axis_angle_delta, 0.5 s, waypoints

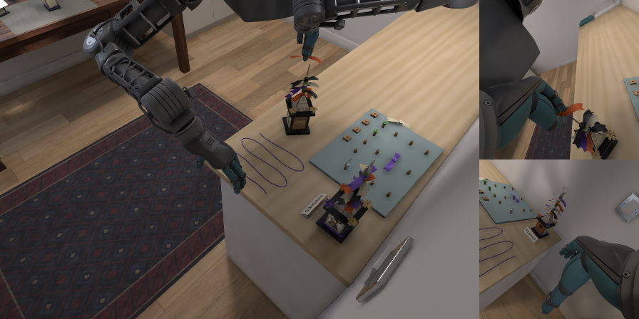R 412 -385 1016, 1 0 -100, 78 63 0, 96, tips 15 -12 123, 21 106 124, 4 106 125, -13 107 122. L 171 8 1095, -2 3 -100, 75 -66 -4, 8, tips 15 -33 124, 24 -55 126, 6 -56 126, -10 -41 62. Base. Camera 815 -533 1612, -55 28 -79, 43 90 1

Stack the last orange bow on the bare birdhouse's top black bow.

right position: 0.0 0.0 0.0; thumb: 0.0 0.0 0.0; ring: 0.0 0.0 0.0
left position: 1.7 0.3 -0.4; rotation: -0.34 -0.49 0.81 0.1; gripper: 0.0; thumb: 0.1 -0.3 -0.1; index: 0.0 0.3 0.0; middle: 0.0 0.1 -0.1; ring: 0.0 0.0 0.0
base: 0.0 0.0 0.0
